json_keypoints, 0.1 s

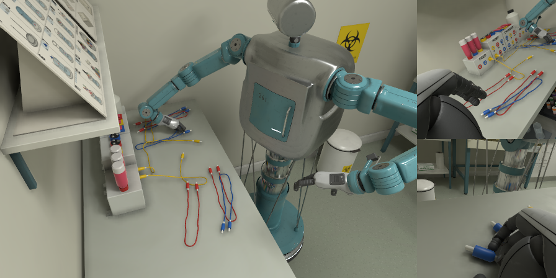R 244 -485 -2, -49 -20 -85, -36 93 0, 21, tips 16 22 107, 17 71 107, 6 43 74. L 292 327 250, -18 -34 -92, -64 75 -15, 96, tips 15 12 123, 21 -106 124, 4 -106 125. Base. Camera 960 574 978, -51 -58 -64, -75 66 0
{"right": {"points": [303.4, -461.2, 100.1, 251.4, -503.7, -1.5, 236.5, -465.6, -1.6], "thumb": [16.4, 21.5, 106.6], "index": [16.7, 71.4, 107.4], "middle": [6.2, 43.5, 74.2]}, "left": {"points": [313.4, 367.6, 361.3, 254.8, 371.1, 241.6, 328.8, 283.5, 259.0], "thumb": [15.2, 12.0, 123.1], "index": [21.2, -105.7, 124.2], "middle": [4.1, -106.2, 125.3]}, "base": [0.0, 0.0, 0.000]}

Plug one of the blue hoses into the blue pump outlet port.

{"right": {"points": [301.5, -461.3, 97.1, 250.3, -504.2, -4.5, 235.2, -468.5, -4.6], "thumb": [16.4, 23.5, 106.6], "index": [16.5, 69.8, 107.1], "middle": [6.2, 43.5, 74.1]}, "left": {"points": [313.3, 367.6, 361.0, 254.7, 371.1, 241.3, 328.8, 283.5, 258.7]}}
